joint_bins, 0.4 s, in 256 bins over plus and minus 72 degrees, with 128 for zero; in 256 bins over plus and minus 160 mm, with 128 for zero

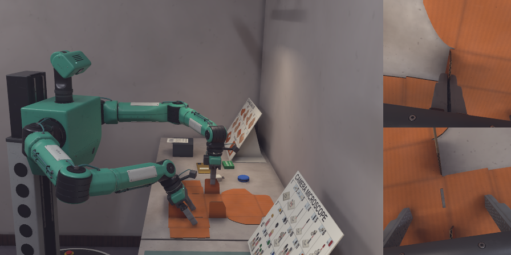R joints 84 46 -95 108 -124 62 -124, 656 -180 18, 53 14 -84, 26 -97 0, 110. L joints 91 17 -92 71 93 -89 69, 687 63 60, -3 -1 -100, 26 -97 0, 2. Torso joints 476. Base. Camera 968 -1653 757, -21 94 -26, 98 22 2

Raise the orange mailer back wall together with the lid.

128 128 128 128 128 128 128 255 132 132 124 142 120 134 140 8 129 128 128 128
